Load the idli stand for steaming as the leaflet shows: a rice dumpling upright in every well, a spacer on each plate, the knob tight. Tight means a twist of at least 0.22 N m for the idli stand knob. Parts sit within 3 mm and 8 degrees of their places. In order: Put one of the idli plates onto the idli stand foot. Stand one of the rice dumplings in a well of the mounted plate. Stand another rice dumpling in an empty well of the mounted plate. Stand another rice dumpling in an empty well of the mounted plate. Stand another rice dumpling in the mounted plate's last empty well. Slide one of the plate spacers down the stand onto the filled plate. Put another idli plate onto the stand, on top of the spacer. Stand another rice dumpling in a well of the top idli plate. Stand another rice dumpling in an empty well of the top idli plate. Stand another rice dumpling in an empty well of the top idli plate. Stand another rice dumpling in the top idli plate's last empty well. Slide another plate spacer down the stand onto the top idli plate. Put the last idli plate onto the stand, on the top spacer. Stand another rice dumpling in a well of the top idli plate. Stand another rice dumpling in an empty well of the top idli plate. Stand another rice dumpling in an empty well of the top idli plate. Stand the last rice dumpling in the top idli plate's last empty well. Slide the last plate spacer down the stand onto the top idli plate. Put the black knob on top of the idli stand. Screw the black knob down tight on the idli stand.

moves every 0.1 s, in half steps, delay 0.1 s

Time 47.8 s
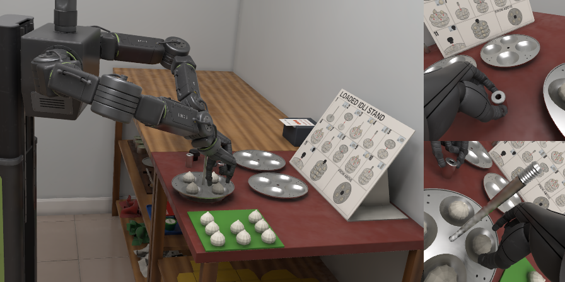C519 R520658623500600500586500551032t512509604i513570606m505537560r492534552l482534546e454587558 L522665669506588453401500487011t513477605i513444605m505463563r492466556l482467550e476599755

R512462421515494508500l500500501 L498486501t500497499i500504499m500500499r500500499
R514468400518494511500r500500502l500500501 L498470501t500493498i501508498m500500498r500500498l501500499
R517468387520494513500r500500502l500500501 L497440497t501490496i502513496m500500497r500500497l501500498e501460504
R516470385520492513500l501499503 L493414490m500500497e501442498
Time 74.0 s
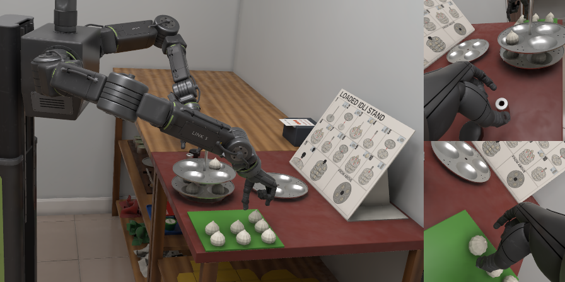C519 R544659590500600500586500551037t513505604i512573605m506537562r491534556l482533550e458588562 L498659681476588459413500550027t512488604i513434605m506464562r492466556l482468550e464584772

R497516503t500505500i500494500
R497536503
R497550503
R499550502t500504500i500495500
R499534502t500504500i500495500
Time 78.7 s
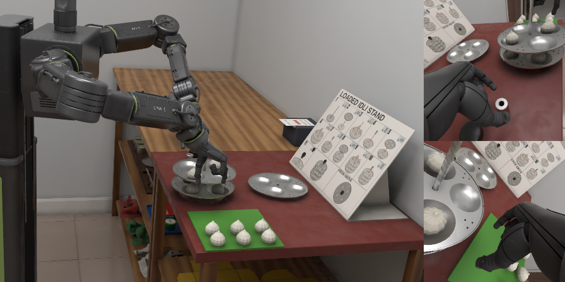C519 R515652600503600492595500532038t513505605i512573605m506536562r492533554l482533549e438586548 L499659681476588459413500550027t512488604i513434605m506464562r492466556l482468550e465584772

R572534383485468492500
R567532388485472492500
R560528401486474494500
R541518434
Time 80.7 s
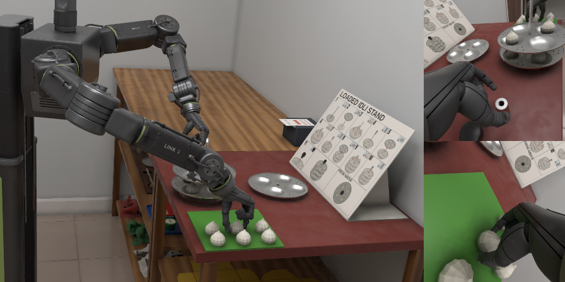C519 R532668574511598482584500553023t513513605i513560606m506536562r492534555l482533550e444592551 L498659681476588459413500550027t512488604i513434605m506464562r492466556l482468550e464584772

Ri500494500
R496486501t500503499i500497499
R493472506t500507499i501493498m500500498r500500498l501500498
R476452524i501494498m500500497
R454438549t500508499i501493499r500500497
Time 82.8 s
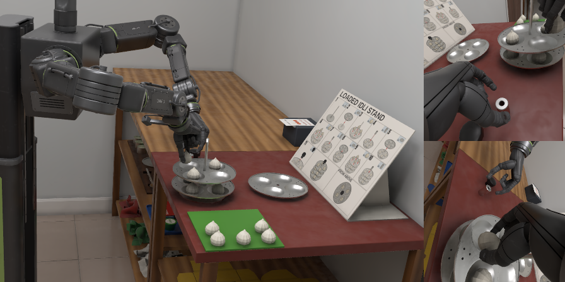C519 R496649635520598493527501596018t513516604i513556606m506537556r492535550l482534545e448583554 L499659681476588459413500550027t512488604i513434605m506464562r492466556l482468550e465584772

hold
hold
hold
hold
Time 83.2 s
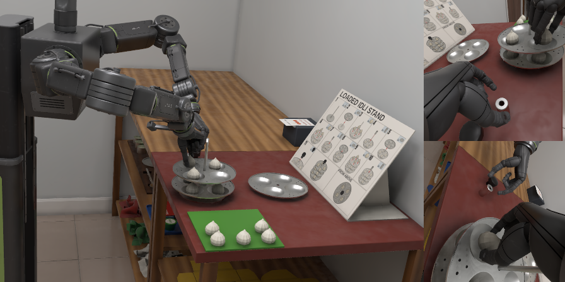C519 R498652639520598494526500597018t513516604i513556606m506537556r492535550l482534545e452584557 L498658681476588459413500550027t512488604i513434605m506464562r492466556l482468550e464584772

R501508504t501503499i500497499
R501512504t500499500i500501500
R501508504
R501498502t500498500i500502500
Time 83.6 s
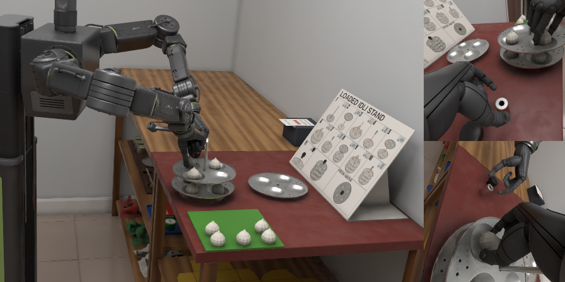C519 R499654639520598494526500597019t513515604i513557605m506537556r492535550l482534545e453585557 L499659681476588459413500550027t512488604i513434605m506464562r492466556l482468550e465584772

R498486501t500498500i500502500
R498476501t500497500i500503500
R496464501t500492500i500511500m500500502r500500502l500500501
R498452501t500489500i500514500m500500504l500498502
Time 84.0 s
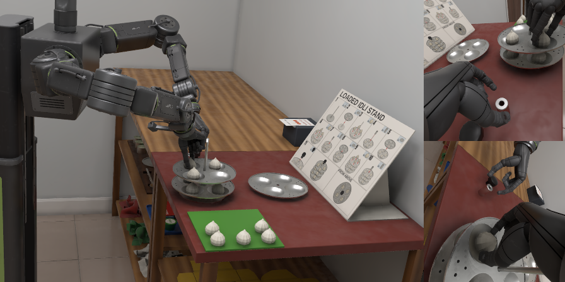C519 R499652639520598494526500597023t513513604i513560606m506537556r492535550l482534545e452584557 L498659681476588459413500550027t512488604i513434605m506464562r492466556l482468550e465584772

R496430493t500492500m500500505l500499503
R495412483t500498500r500500502l500499503e471466486
R491414463500502500500
R487428441501506502500t500501500
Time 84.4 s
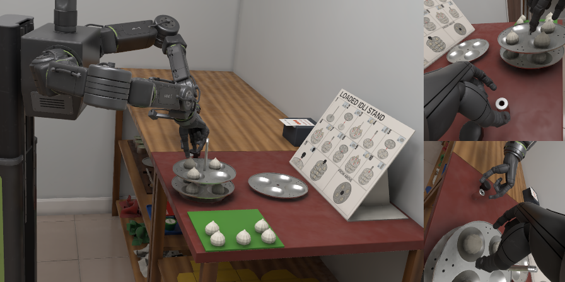C519 R499640638520598494526500596038t513505604i513573606m506536561r492535552l482533549e447579555 L499659681476588459413500550027t512488604i513434605m506464562r492466556l482468550e465584772

R483456415503516503500m499500501r499500502l501500501
R482484395504526507500
R480510381505534509500
R482528376505538509500r500499501
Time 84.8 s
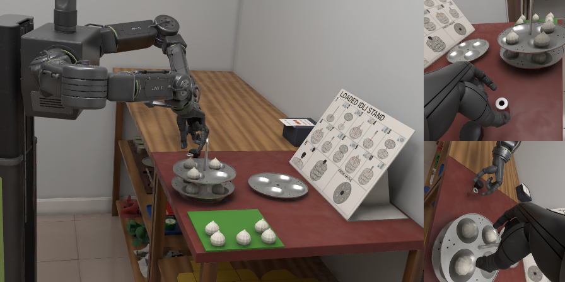C519 R497633626519598495533499594037t513505604i513573606m505536562r491535554l482533550e437581548 L498659681476588459413500550027t512488604i513434605m506464562r492466556l482468550e465584772

R489540376505540509500
R497548376505542511500
R512552378505542511500
R528552381507542508500
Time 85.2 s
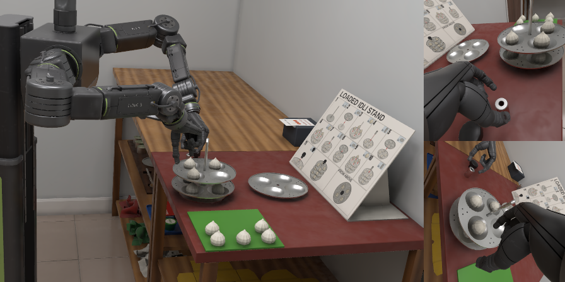C519 R495640603511599495556498583037t513505604i513573606m505536562r491534555l482533550e418591542 L498659681476588459413500550027t512488604i513434605m506464562r492466556l482468550e465584772

R544552389507542508500
R559552395505542509500
R571552402505542509500
R577554408505540509500e557486510 Le501500496
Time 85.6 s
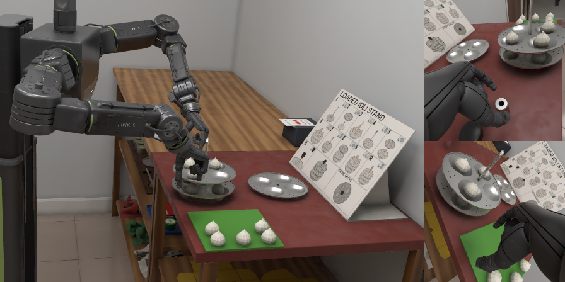C519 R502648585504600498573498568037t513505604i513573606m505536562r491534555l482533550e418592542 L498659681476588459413500550027t512488604i513434605m506464562r492466556l482468550e465584772

R574556418504532507500
R566552428501524504500
R544538452
R522520477498508499500
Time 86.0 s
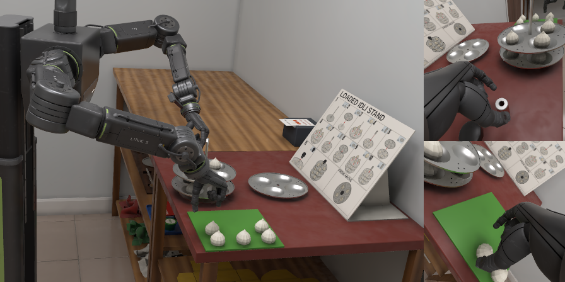C519 R513657573500600501584500555037t513505604i513573606m505536562r491534555l482533550e426591543 L499659681476588459413500550027t512488604i513434605m506464562r492466556l482468550e465584772

R507506494
hold
hold
hold
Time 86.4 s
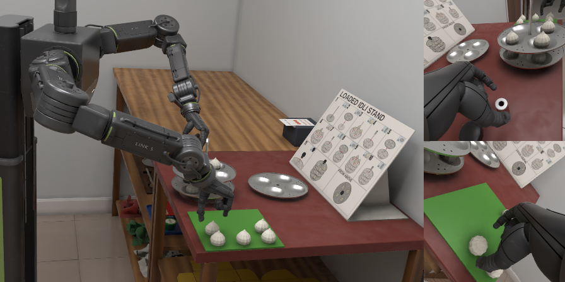C519 R516659570500600500585500552037t513505604i513573606m505536562r491534555l482533550e428591544 L498659681476588459413500550027t512488604i513434605m506464562r492466556l482468550e464584772

R499516502t500505500i500496500
R499534502500498500500
R499548502i500496500
R499548502t500504500i500496500
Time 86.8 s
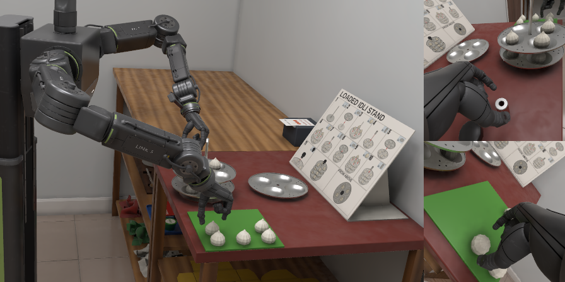C519 R516664570500600500585500553031t513509604i513569606m505536562r491534555l482533550e430592545 L498659681476588459413500550027t512488604i513434605m506464562r492466556l482468550e464584772

R499534502t500504500i500496500
Rt500504500i500495500
R496504501t500504500i500495500
Rt500504500i500495500
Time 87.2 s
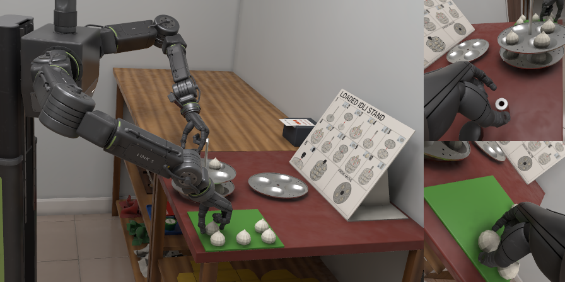C519 R516668570500600500585500553024t513514604i513564606m505536562r491534555l482533550e431593545 L498659681476588459413500550027t512488604i513434605m506464562r492466556l482468550e464584772

Rt500504500i500495500
Rt500504500i500494500
Rt499500500i500498500
R498496501t500505499i500494498m500500499r500500499l500500499
R498486501t500506499i500494498m501500497r500500497l500500498
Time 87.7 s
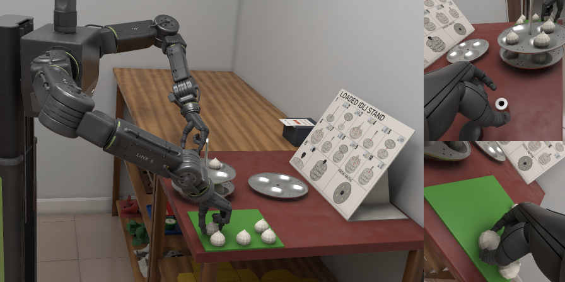C519 R516668570500600500585500553020t513516605i513561606m505536562r491534555l482533550e431593545 L498659681476588459413500550027t512488604i513434605m506464562r492466556l482468550e464584772

R500472506t500508499i500493499
R508454527m500500497l500500498
R516442554t501507499m500500497r500500498l501500498
R524438581
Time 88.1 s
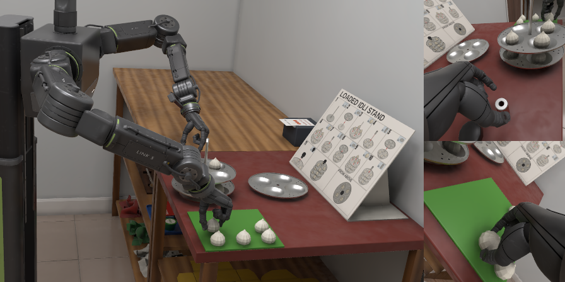C519 R517665571500600500585500553019t512517604i512560605m506536559r491534553l482533548e430592545 L498659681476588459413500550027t512488604i513434605m506464562r492466556l482468550e464584772

R529440600m500500498r500501498l500501498
R528446610
R524454618
R513464623
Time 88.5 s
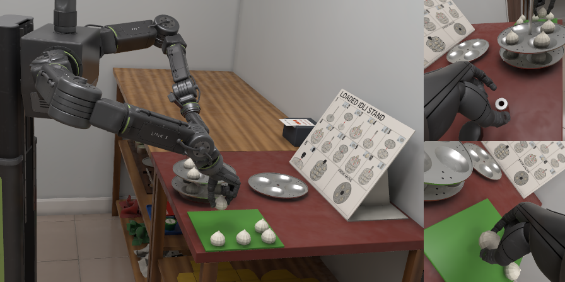C519 R522655588500600500585500553018t513518604i512559606m505536556r492534550l482534545e438587548 L499659681476588459413500550027t512488604i513434605m506464562r492466556l482468550e465584772

R504474626
R492486629
R485496627
R482506616
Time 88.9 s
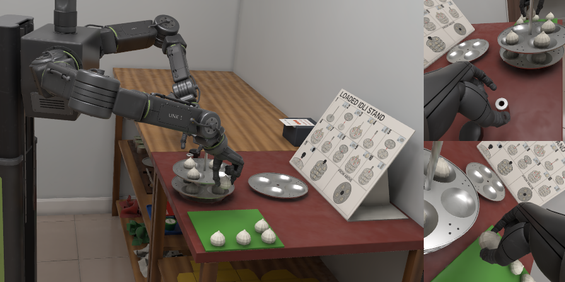C519 R523651608500600499585500553017t513518604i512559606m505536556r492535550l482534545e447583554 L498659681476588459413500550027t512488604i513434605m506464562r492466556l482468550e464584772

R481512599e551492539
R486510567t499505499m500501499r500501499
hold
Rt499506499i501493498
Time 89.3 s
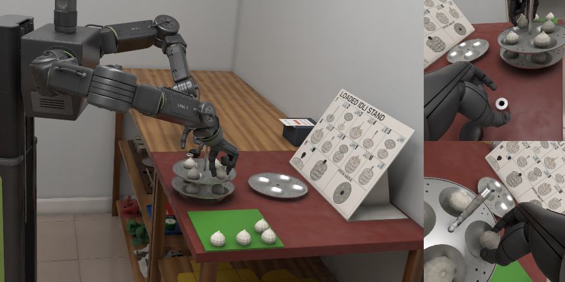C519 R520652623500600499585500553017t513518604i512559606m505537556r492535550l482534545e454582559 L499659681476588459413500550027t512488604i513434605m506464562r492466556l482468550e465584772

hold
hold
hold
R498506501t500503500i500497500 L498512499t500495500i500505500
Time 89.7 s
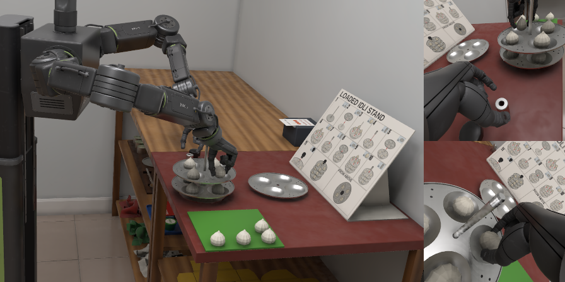C519 R520653624500600500585500553017t512518604i513558605m505537555r492535549l482534545e454582559 L498659681476588459413500550027t512488604i513434605m506464562r492466556l482468550e464584772

R498512501t501500500i500501500 L497526497
R498510501t500499500i500501500 L496534495499502498500t500495500i500505500
R498500501t500498500i500502500 L497534497t500496500i500504500
R498486501t500498500i500502500 L498522499t500496500i500504500
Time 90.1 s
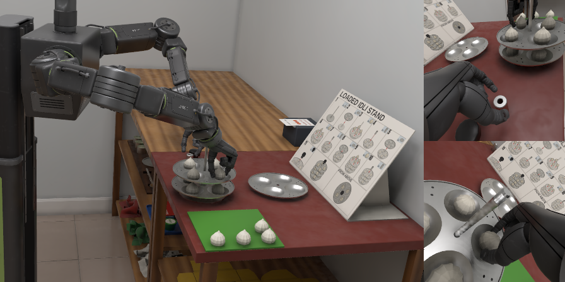C519 R520654624500600500585500553019t512517604i513560605m505537555r492535549l482534545e454583559 L498663680476588459414500550020t513483604i513439605m506464562r492466556l482468550e465589772

R498474501t500497500i500503500 L498512501i500504500
R498462501t500492500i500509500m500499503r500500502l500500501 Lt500496500i500504500
R499456496i500509500m500499504l500500502 Lt500496500i500504500
R501460477505498503500m500500505 Lt500496500i500504500
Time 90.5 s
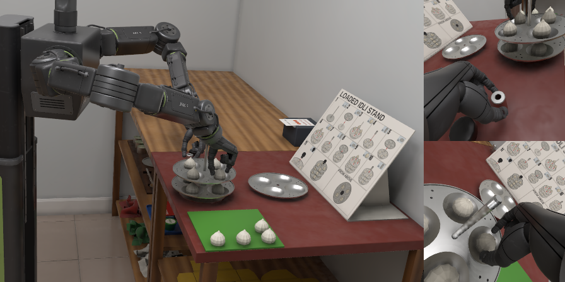C519 R520650624500600500585500553027t512512604i512566605m505537557r492535550l482534546e453581558 L498665680477588459414500551013t513479604i513443605m506464562r492466556l482468550e465591772

R507474452508498506500m500500504r500500502l500500502 L498496501t500496500i500504500
R510490422515496510500 L498486499t500499500i500501500
R514500400518496511500r500500502 L497470497t500495498i500506498m500500499r500500499l500499499
R516506385520496513500m500500501l500500501 L499438490500496500500t501490497i502510497m500500497r500500497l501500498
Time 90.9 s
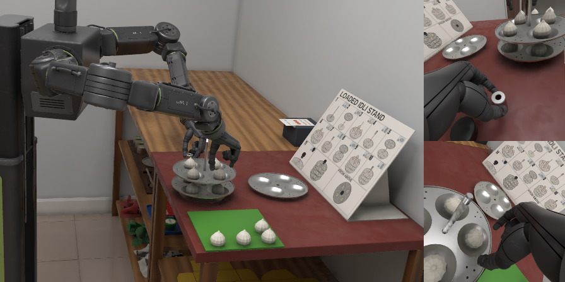C519 R521646618497600504584500554032t512508604i512570605m505537561r492535552l481534548e449582555 L498664680477588459414501551011t513478605i513445606m506464562r492466556l482468550e465590772

R517508380520496513500r500500501 L504410478500490500500t501488497i502511497e501436489
R515508389520494513500r500500501 L508390456500478500500i502511497m500500497l501500498e508440479
R512506405517494509500t501500500r500499501l501500501 L514386433500470500500m500500497r500500498l501500498
R509504437512496507500 L518392413500462500500r500500498
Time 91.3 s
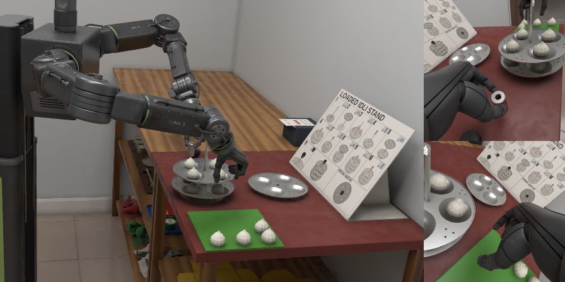C519 R524647599489598515583501556033t512508604i512570605m505536562r492535554l481534549e443588551 L499652677479588458411500546009t513476604i514446605m506464560r492466553l483467548e465582771

R503502468 L523400400500460500500m500500497r500500498l500500498
Rr500499501l500499501 L522408389500458500500e550456394
L522414383500458500500m500500497r500500498l500500498
L520422377499458498500
